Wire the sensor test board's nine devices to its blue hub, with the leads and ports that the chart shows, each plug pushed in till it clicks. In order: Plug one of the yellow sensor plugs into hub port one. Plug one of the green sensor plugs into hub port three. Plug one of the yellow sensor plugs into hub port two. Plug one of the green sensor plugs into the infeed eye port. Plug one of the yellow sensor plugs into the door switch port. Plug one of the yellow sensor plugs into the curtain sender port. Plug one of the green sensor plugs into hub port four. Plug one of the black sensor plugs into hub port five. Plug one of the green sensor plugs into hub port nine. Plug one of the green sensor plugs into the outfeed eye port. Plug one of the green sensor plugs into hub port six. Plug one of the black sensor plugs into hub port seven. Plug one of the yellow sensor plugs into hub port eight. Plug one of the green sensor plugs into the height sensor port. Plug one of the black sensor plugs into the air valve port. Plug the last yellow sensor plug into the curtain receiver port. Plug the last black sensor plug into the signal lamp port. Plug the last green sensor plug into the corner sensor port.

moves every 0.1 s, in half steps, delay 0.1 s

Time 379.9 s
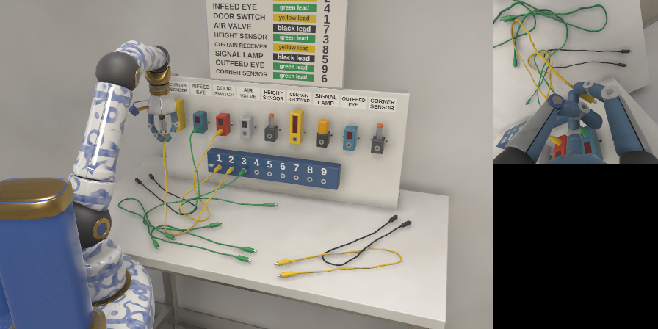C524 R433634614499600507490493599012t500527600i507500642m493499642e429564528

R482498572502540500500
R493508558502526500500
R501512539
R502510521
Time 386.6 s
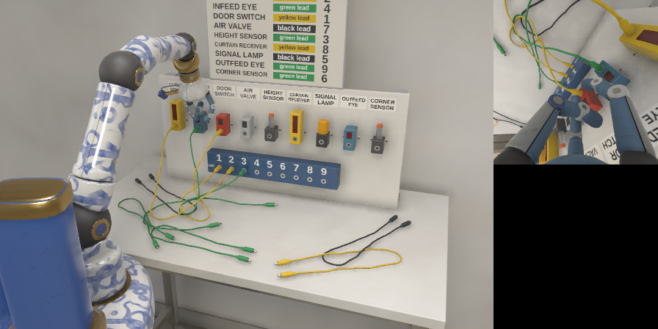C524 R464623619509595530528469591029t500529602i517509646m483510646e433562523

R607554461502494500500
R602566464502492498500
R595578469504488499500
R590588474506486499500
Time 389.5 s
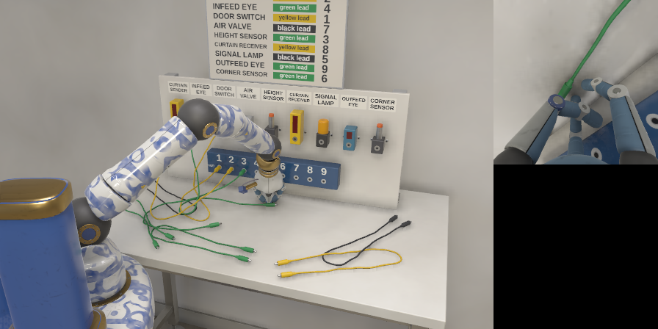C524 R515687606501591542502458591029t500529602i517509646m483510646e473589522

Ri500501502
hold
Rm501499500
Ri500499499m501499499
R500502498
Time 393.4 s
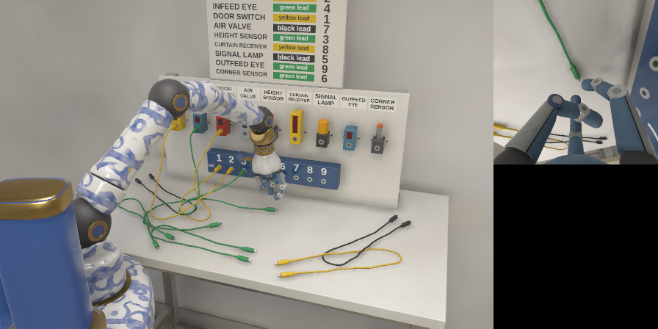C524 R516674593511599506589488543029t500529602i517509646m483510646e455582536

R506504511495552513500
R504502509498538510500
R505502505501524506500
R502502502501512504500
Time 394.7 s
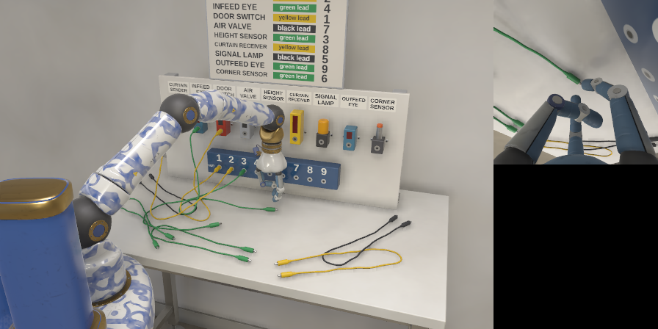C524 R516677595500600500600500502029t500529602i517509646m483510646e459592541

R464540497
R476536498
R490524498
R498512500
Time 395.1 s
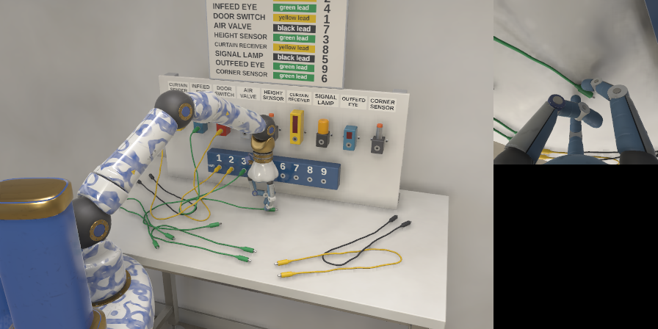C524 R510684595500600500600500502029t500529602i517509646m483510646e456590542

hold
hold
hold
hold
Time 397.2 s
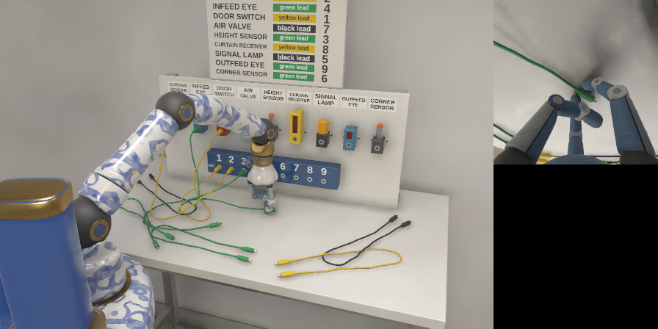C524 R510686595500600500600500502029t500529602i517510647m483510647e456590543

Ri499499500
hold
R500498498500498498500i498498500
hold
R500500500500500500500i499499500
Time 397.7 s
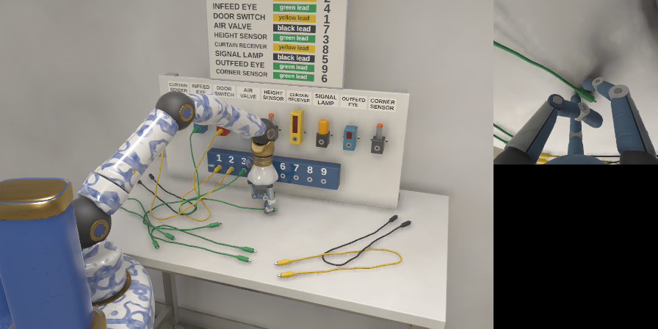C524 R510686595500600500600500502029t500529602i518511646m483510646e456590543

hold
R500500500
Ri493496501m507496501
Ri485492492m515492492
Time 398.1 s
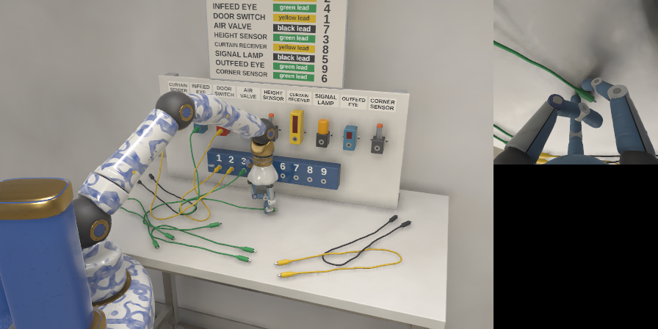C524 R510686595500600500600500502029t500529602i517510646m483510646e456590543

Ri485492492m515492492
Ri485492491m514492491
Ri486493490m514493490
Ri485495490m515495490
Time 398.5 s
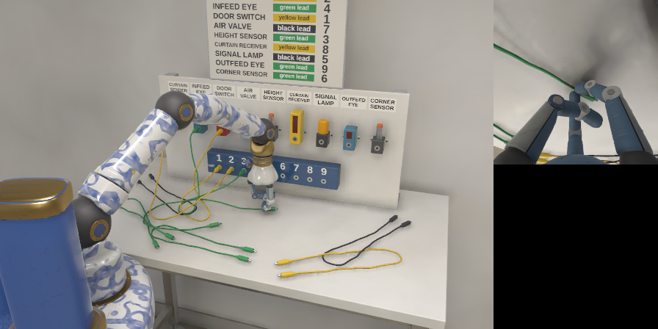C524 R510686595500600500600500502014t500529602i508502642m492502642e456590543

Ri486497491m515498491
Rt500499498i486499492
Rm514500492
hold
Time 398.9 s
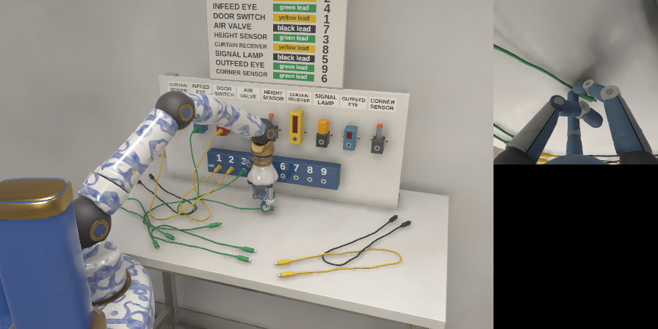C524 R510686595500600500600500502012t500528601i507500641m492499641e456590543

hold
R500498500
R500492500
R500482500
R498464500500494500500
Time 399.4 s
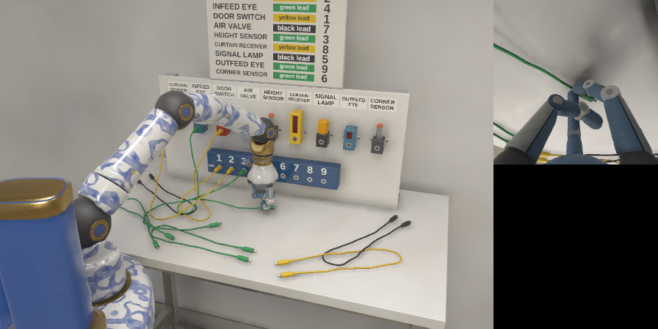C524 R510685595500600500600500502012t500528600i507500641m492499641e456590542

R498448500500486500500
R496432499498472498500
R496424501498458498500
R493416503500444498500
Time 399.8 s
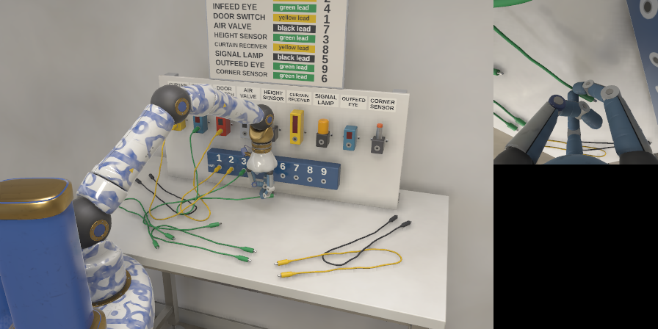C524 R509674595502600500599499517012t500527600i507500641m492499641e454586540

R495412503500436498500
R493408505500432498500
R492408509502432498500
R492404511502432498500
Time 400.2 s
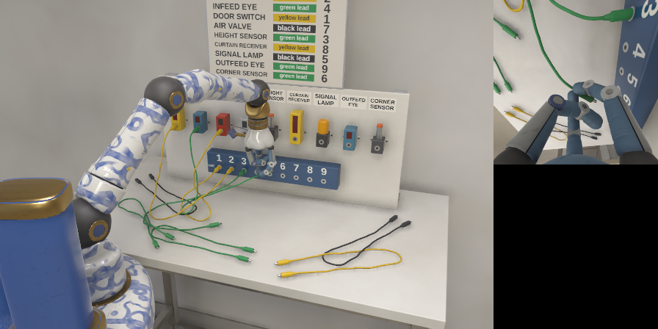C524 R508655596503600502581496559012t500528600i507500641m492499641e452579535

R492406513502432498500
R491426515502438498500
R493456513502448500500
R496500509500462500500
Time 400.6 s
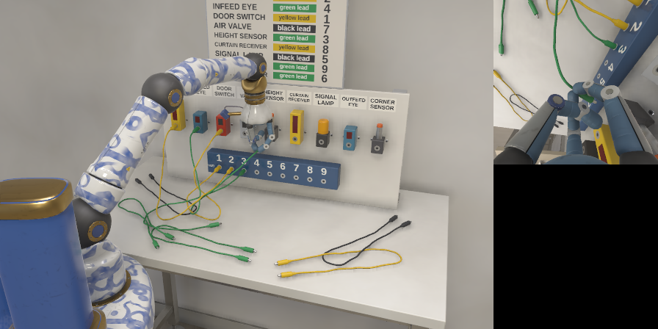C524 R506638599503600506545493589012t500527600i507500641m492499641e452577532

R499542508500474500500
R500576508
R502590511500496500500
R505580515
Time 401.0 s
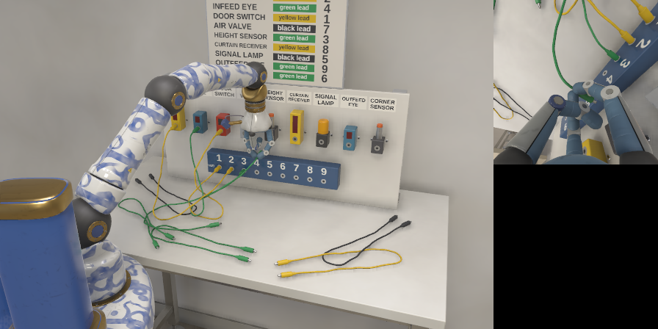C524 R506648600502600506531494595012t500528600i507500641m492499641e453578533

R506560520
R507536518
R504520513
R501508506
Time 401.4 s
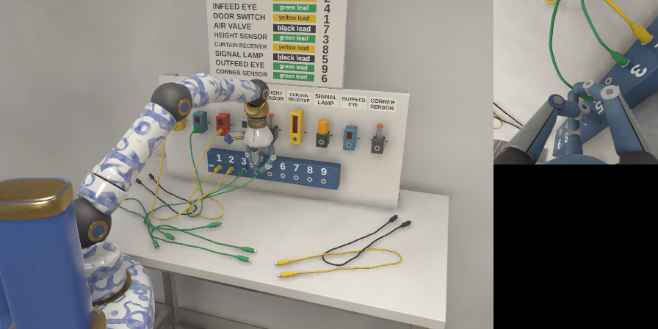C524 R507659604502600506530494595012t500528600i507500641m492499641e456583537

R502500502
hold
R500498500502500500500
hold
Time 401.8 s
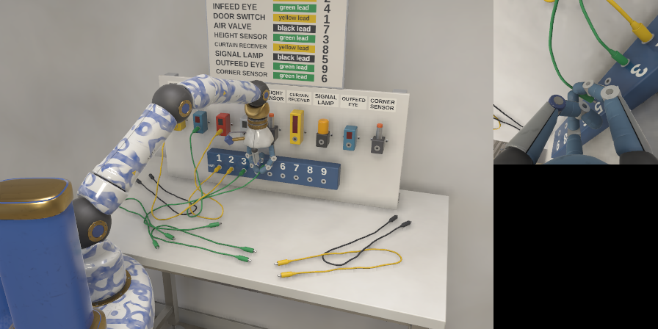C524 R507660605502600506530493595012t500527600i507500641m492499641e456584538

hold
hold
R495506503
R488514508
R481522513500498500500
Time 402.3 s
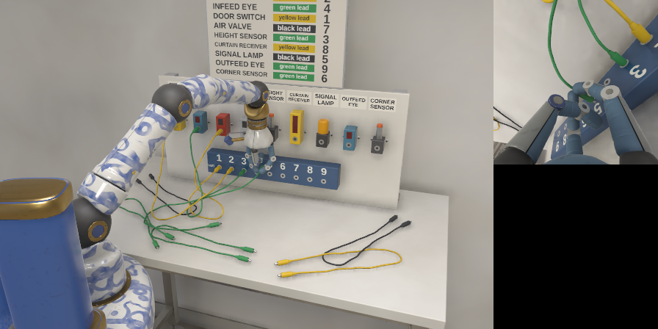C524 R507660605502600507530493595012t500528600i507500641m492499641e456584537

R479524516
R478524518
R479524516500498500500
R484520511
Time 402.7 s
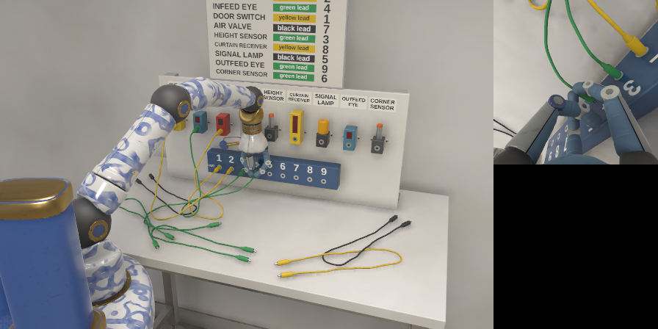C524 R502665609502600507529493595012t500527600i507500641m492499641e455585539

R488514508
R497508507
R503506507
R507506505
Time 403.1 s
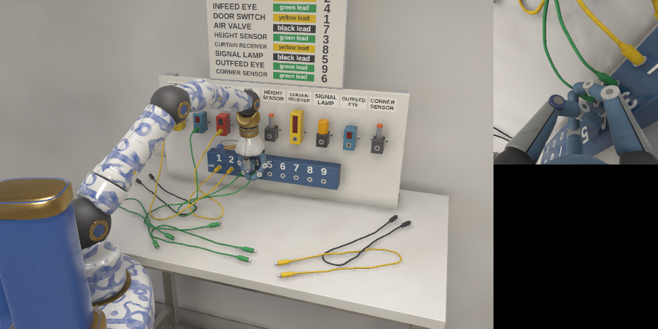C524 R501668611502600507529493595012t500528600i507500641m492499641e454586541

R507506505
R505500507504500499500
R502496509509500498500
R501492506515500495500
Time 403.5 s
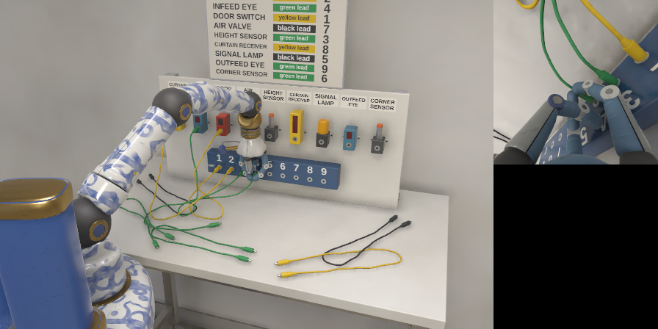C524 R502669612502600508529492595012t500528600i507499641m492498641e455588542

R501492506520500494500
R501494506515500495500
R501496506
hold
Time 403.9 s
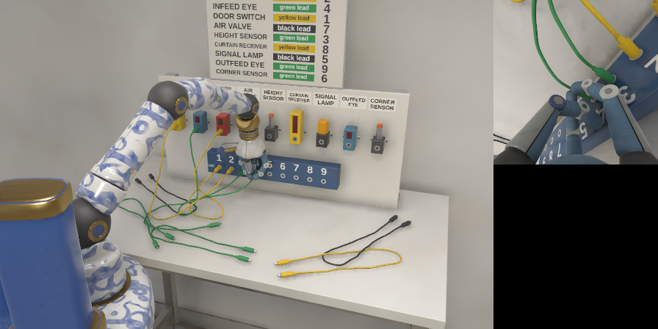C524 R502668612506598518528482594013t500528600i507497641m492497640e454583538

hold
R500494508515500497500
R502492513525500495500
R504490513522500494500
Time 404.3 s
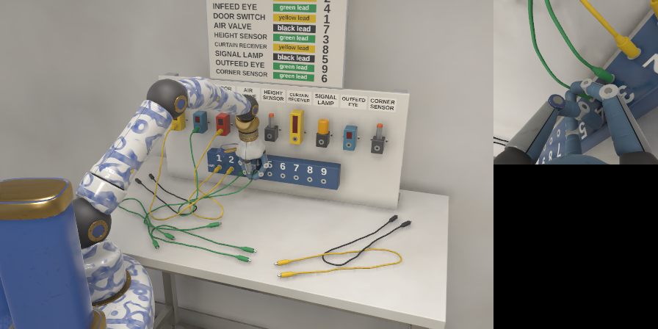C524 R502668613507597523528476593014t500528600i507495640m492495640e453581536

R505494517t500501502
R505498519i486505494
R503498519m514507495
Rt500500498
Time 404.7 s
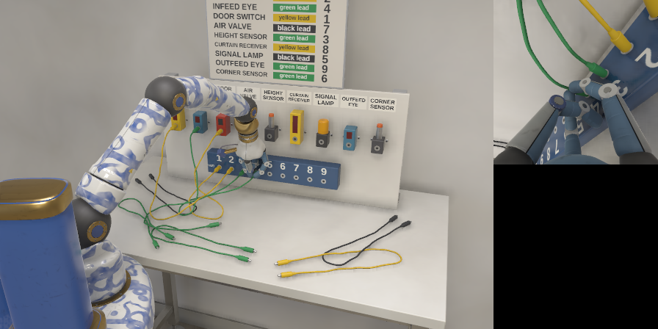C524 R503667615509595529528470591017t500528602i508493639m492493639e453579534

Ri486507495
R502498511t500499498
hold
R502498509
R498498498
R494498487
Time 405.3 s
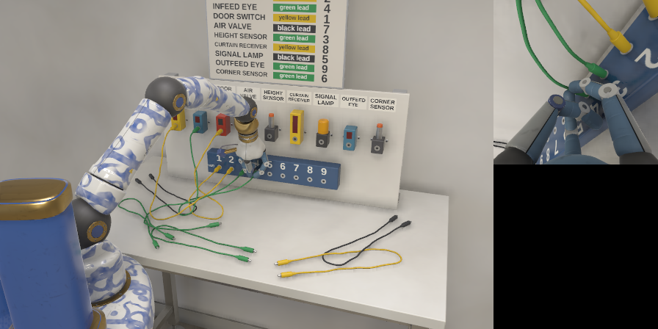C524 R503667615509595529528470591016t500528600i508493639m492493639e453579534

R494498487
hold
hold
hold
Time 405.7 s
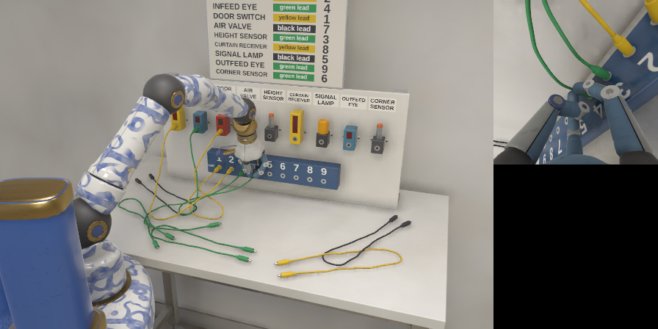C524 R502667613509595529528469591012t500527600i507500641m492499641e453577532

Rt500500499i507504502m495504500
Ri507504499m493504499
hold
Rt500500501i508505501m492505501
Ri507506504m494506504
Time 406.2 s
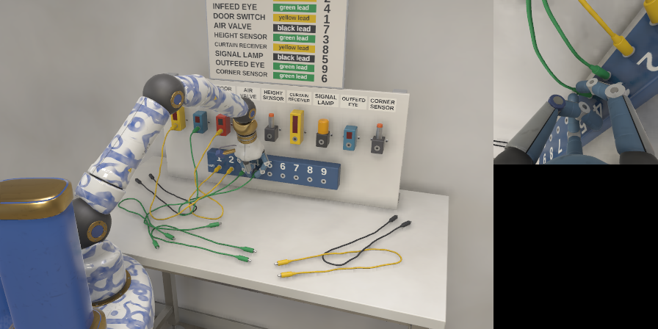C524 R502667613509595530528469591020t500527599i512503641m487503640e453577532

Rt500500502i503505504m498505504
Rt500501502i500503503m501503503
Rt500501502i499502502m501502502
Ri499501502m501501502
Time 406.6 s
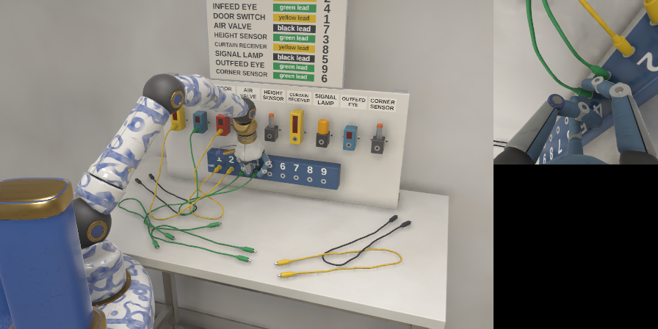C524 R502667613509595530528469591028t500528601i517509645m483509645e453577532

Rt500500501
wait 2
R498490498
R497480493
R494462487
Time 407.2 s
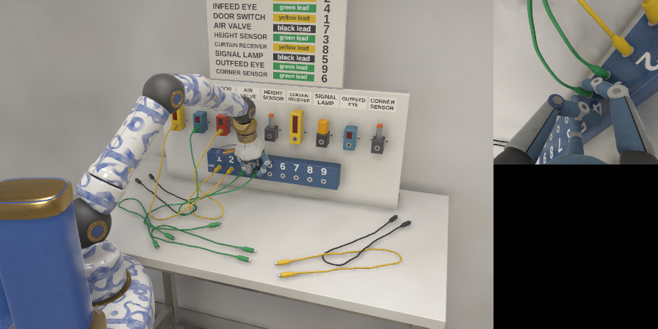C524 R502666612509595530528469591028t500528603i517510647m483510646e452577532

R494446480
R492430476
R491422472
R486420469498496502500
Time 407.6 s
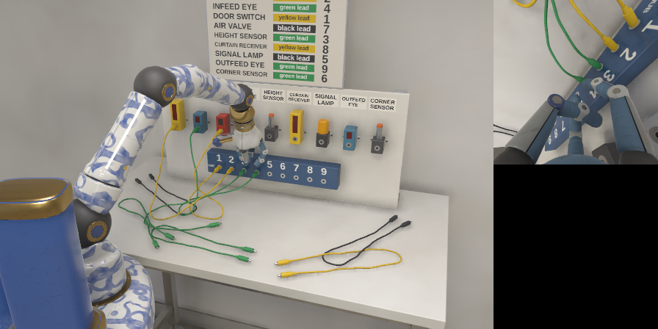C524 R500654608510595530528469591029t500528603i517510647m483510646e449571527

R476422465498492502500
R457428459496482501500
R436434451494474501500
R414442451491468502500
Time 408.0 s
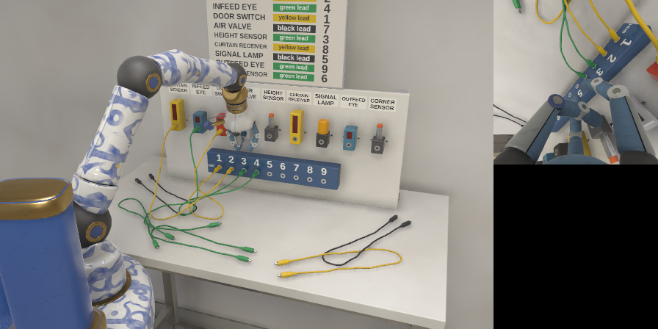C524 R493638600507595529519470593028t500528603i517510647m483510646e443564519

R395452452491464502500
R381462461491464502500
R373470472491468502500
R370484490491472502500
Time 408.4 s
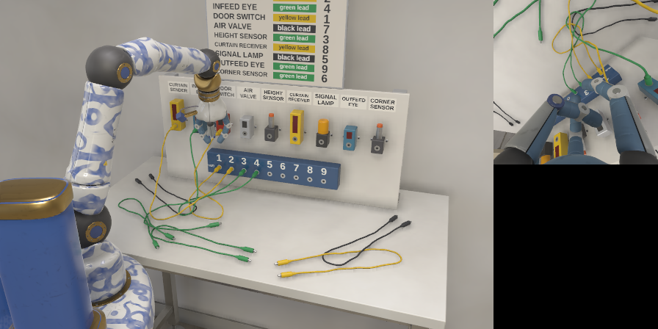C524 R471629592500597525496475597029t500528603i517510647m483510646e430556508

R369496504494478501500
R370508518496482501500
R372518531496486501500
R380528544496488501500
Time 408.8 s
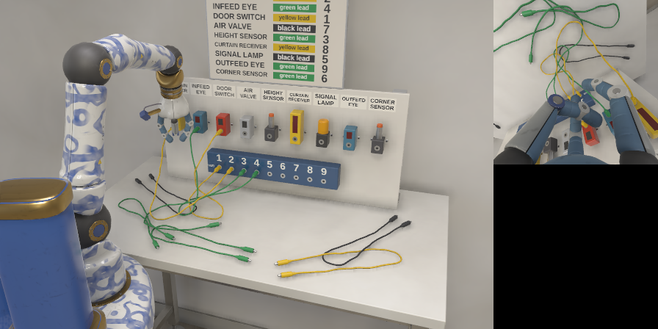C524 R443628593497598522482478596028t500528603i517510647m483510646e421553503

R386538556498490500500
R396548566498488500500e514520564
R403556571498488502500
R417562582500486502500
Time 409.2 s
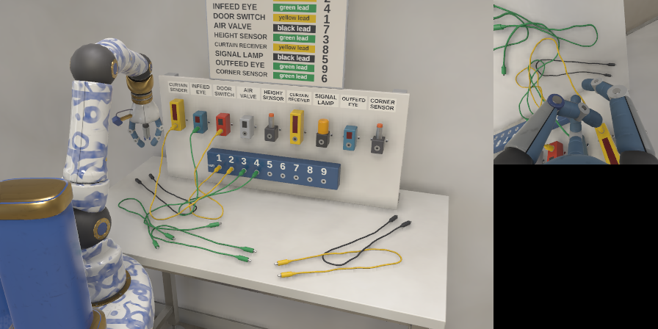C524 R423636604496598519475481595028t500528603i517510647m483510646e421555513

R424570587500484500500
R438576592498480500500
R450582594498476500500
R465586597496470497500
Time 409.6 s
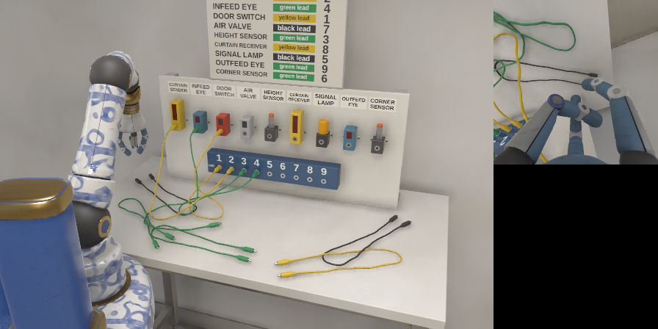C524 R405652624493599515462484591029t500528603i517510647m483510646e423566534

R478588598496464497500
R489584590496464497500
R498574577499466496500
R502554555499474496500
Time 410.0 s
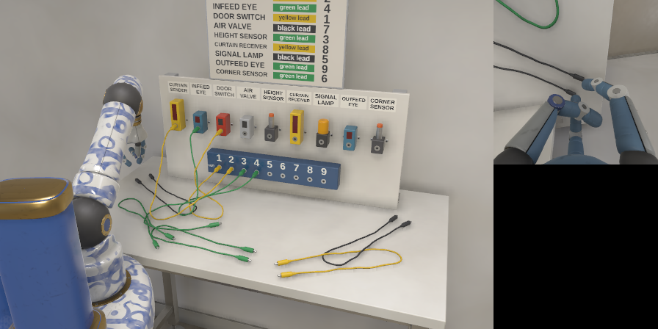C524 R401669643492599509441488580028t500528603i517510647m483510646e421588556

R505536536500482498500
R505518517
R505506507502496498500
R502498500
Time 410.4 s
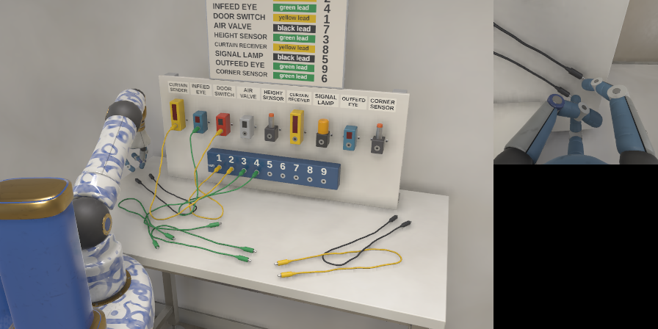C524 R401676649493599507433490573029t500528603i517510647m483510646e418602564

R502498500500500500500
hold
hold
hold
